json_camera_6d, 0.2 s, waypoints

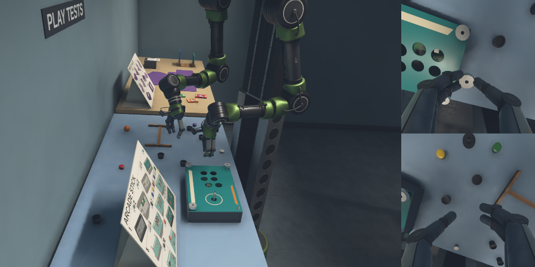R -121 -3 1460, -8 89 46, -60 -41 69, 42, tips 0 -30 145, 12 29 146, -12 29 146. L 26 83 1375, -9 88 47, -30 -48 83, 18, tips 0 17 145, 12 -17 147, -12 -19 147. Base. Camera 820, 8 -88 -46
{"right": {"position": [-0.121, -0.003, 1.460], "rotation": [-0.797, 0.215, -0.565, -0.599, -0.412, 0.687], "gripper": 0.042, "thumb": [0.000, -0.030, 0.145], "index": [0.012, 0.029, 0.146], "middle": [-0.012, 0.029, 0.146]}, "left": {"position": [0.026, 0.083, 1.375], "rotation": [-0.950, 0.062, -0.307, -0.298, -0.475, 0.828], "gripper": 0.018, "thumb": [0.000, 0.017, 0.145], "index": [0.012, -0.017, 0.147], "middle": [-0.012, -0.019, 0.147]}, "base": [0.000, 0.000, 0.000]}

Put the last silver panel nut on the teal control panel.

{"right": {"position": [-0.122, -0.003, 1.460], "rotation": [-0.797, 0.216, -0.565, -0.598, -0.412, 0.687], "gripper": 0.041, "thumb": [0.000, -0.029, 0.145], "index": [0.012, 0.028, 0.146], "middle": [-0.012, 0.028, 0.146]}, "left": {"position": [0.028, 0.114, 1.310], "rotation": [-0.899, 0.130, -0.417, -0.429, -0.447, 0.785], "gripper": 0.003, "thumb": [0.000, 0.007, 0.142], "index": [0.012, -0.008, 0.144], "middle": [-0.012, -0.009, 0.144]}, "base": [0.000, 0.000, 0.000]}
